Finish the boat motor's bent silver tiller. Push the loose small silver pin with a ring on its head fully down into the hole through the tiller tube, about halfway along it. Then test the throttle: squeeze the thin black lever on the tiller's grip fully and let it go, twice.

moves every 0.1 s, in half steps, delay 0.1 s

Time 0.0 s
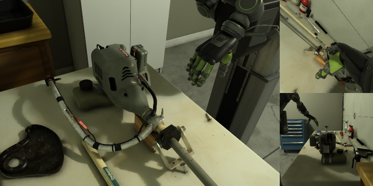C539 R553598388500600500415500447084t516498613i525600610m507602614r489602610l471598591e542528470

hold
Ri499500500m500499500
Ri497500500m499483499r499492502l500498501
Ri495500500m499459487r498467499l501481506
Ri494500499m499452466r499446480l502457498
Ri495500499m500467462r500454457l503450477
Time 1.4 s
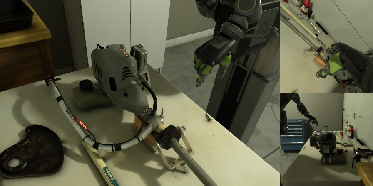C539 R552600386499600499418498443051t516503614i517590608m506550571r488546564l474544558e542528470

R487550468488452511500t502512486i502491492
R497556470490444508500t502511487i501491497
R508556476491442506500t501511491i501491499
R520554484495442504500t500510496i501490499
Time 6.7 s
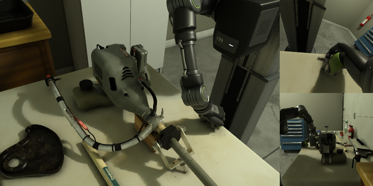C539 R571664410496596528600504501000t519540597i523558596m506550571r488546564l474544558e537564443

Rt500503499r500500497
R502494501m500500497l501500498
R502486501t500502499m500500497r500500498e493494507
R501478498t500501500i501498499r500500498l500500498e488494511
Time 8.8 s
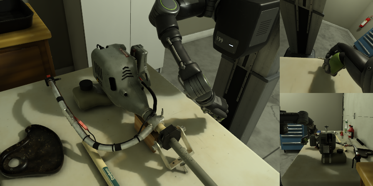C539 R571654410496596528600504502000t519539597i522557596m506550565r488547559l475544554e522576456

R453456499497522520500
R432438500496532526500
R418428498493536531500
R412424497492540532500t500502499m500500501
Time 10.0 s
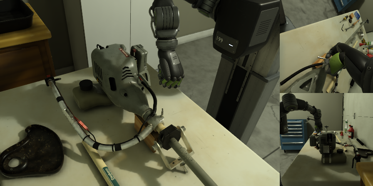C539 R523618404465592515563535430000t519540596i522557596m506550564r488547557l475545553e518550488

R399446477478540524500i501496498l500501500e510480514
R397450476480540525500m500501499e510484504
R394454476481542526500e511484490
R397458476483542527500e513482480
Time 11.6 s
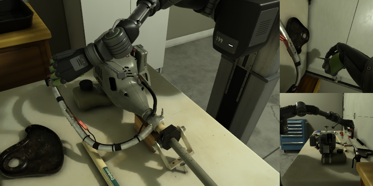C539 R440606390432560542441490420000t519540596i523557596m506551563r488547556l474545552e525559458

R494504499500504504500t500502499
R500500500501502503500t500502500
Rt500501500i500497498m500499501r500500501l500499501
Rm500499502
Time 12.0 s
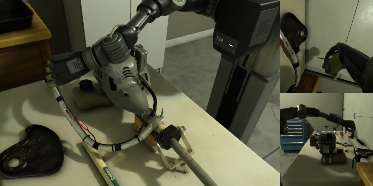C539 R438606390432558544439487422000t518540597i523557596m506551563r488547556l474545552e526564454

R503500499r500500502
Rm500500502l500500501
hold
hold
hold
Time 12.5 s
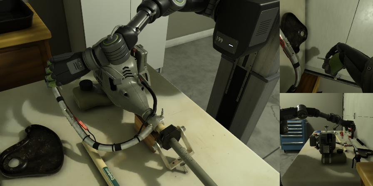C539 R438607389432558544439487422000t518539597i522557596m506550565r488547558l474545553e526564454

R504496500
hold
R504496500
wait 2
R503524502498500511500
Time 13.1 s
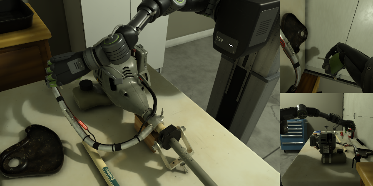C539 R438606389432558544439487422000t518539597i522557596m506550565r488547559l474545554e526564454

R507550504499500521500
R510570504499500528500
R507570504498500529500
R508560503497498524500t501502499
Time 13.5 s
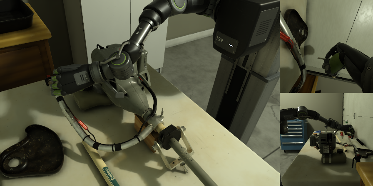C539 R439617390424548544441478422000t518539597i522557596m506550565r488547559l474545554e526566453

R505542503498500515500t501503499
R503528502500500507500
R503522499t500502499
R503512499
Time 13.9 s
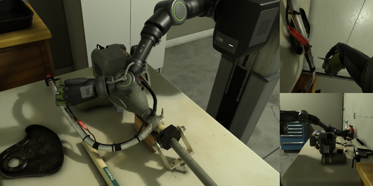C539 R439625391420542543444471422000t519540597i522557596m506550565r488547559l474545554e528574450

R502506501
hold
R502498501
hold
hold
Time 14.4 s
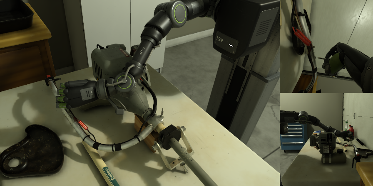C539 R439627390420541543444472422000t519540597i522557596m506550565r488547559l474545554e528576449

R501498503
R501500503
R501504503
R502506501
R503506499
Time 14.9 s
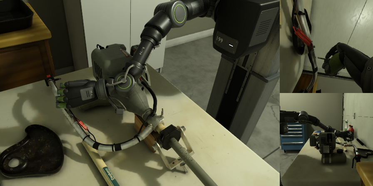C539 R439627391420541543444472422000t519540597i522557596m506550565r488547559l474545554e528576449

R503506499
R502506501
R502506501
R503508499
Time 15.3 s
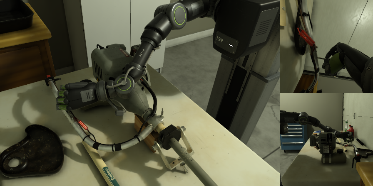C539 R439629391420541543444472422000t519540597i522557596m506550565r488547559l474545554e528577449

R503510499
hold
hold
hold
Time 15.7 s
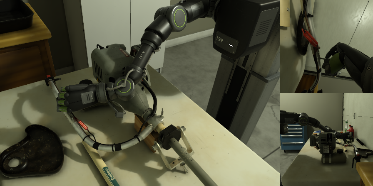C539 R439631391420541543444472422000t519540597i522557596m506550565r488547559l474545554e528579449

Rt500501500i500499499
Rt500499500i500499500
Ri500501500
Rt500498500i500502500
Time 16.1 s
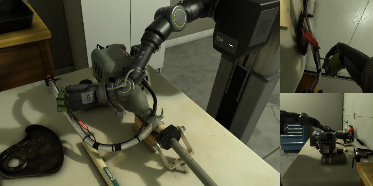C539 R439631391420541543444472422000t518539597i522557596m506550565r488547559l474545554e528579449

Rt500497500i500503500
Rt500497500i499503501
Rt500492501i498510502m500500502r500500502l500500501
Rt501489499i498514501m500500504r500499503l500499502
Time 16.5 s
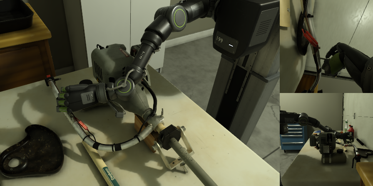C539 R439631391420541543444472422002t518537597i522560596m506550565r488547559l474545554e528579449

Rt500489501i498514501m500500504r500499504l500499503
Rm500500503l500499503
Rt500497501l500500502
Rm500500501r500500501
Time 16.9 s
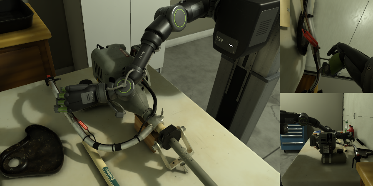C539 R439631391420541543444472422021t519526597i520574598m506550569r488546562l474544557e528579449

hold
hold
R502488501
R502478501t500501500i500499500
R502470501t500503499i501497499
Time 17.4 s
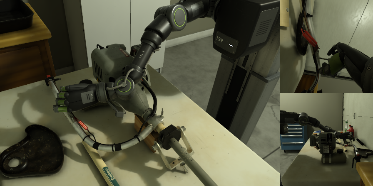C539 R439630391420541543444472422022t519525598i520576598m506550570r488546563l474544558e528579449

R504470500t500502500e493478507
R502476501t500507500i501493499
Rt499508500
Rt500501499i500498500m500500499
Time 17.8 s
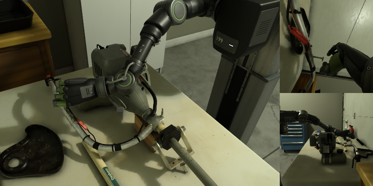C539 R439625391420541543444472422015t519529598i521571597m506550570r488546563l474544558e527574450

R503498499t500498500i500499500m500500501
Rt501500500i500496500
Rt500502501m500500501
Rt500504500i501495500
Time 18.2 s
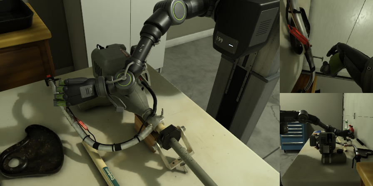C539 R439625391420541543444472422012t519531598i521567597m506550571r488546563l474544558e527574450

Rt500504500i501495499
Rt500504500i501495499
Ri501495499
Rt500503500i501495499
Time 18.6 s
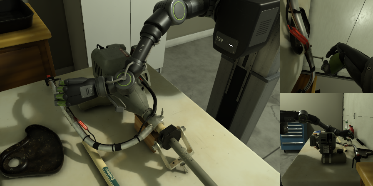C539 R439625391420541543444472422005t519535598i522561596m506550571r488546563l474544558e527574450

Ri501495499
Rt500504499i500497499
Rt500505499
Rt500505500
